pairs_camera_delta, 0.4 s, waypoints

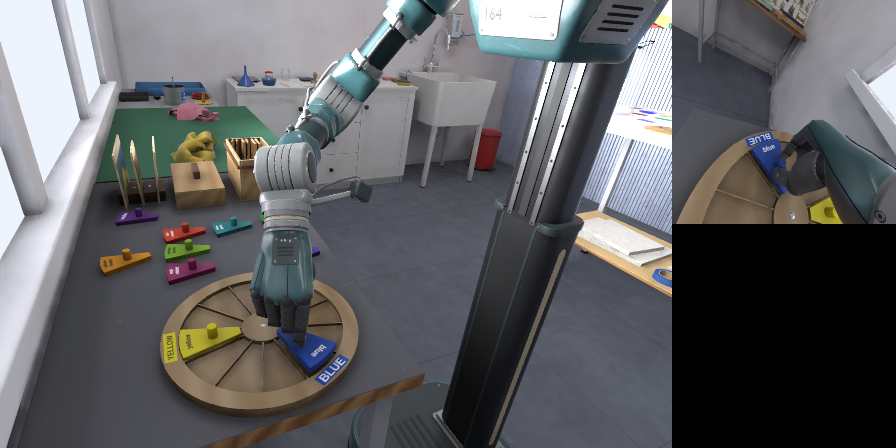R -50 146 535, 0 89 45, 3 45 -89, 2, tips 15 35 124, 16 59 125, 7 45 62, -10 43 56, -22 41 51. Base. Camera 425, 6 -89 -46

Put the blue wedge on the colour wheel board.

position x=-1 y=+12 z=+6 rotation rx=+0.0 ry=+0.2 rz=-0.3 grip=-2 thumb thumb_x=+1 thumb_y=+8 thumb_z=-2 index index_x=+1 index_y=-8 index_z=-2 middle middle_x=+0 middle_y=-1 middle_z=+1 ring ring_x=+0 ring_y=+0 ring_z=+0 little little_x=+1 little_y=+0 little_z=+0 | base forward=+0 left=-1 turn_left=+0.0
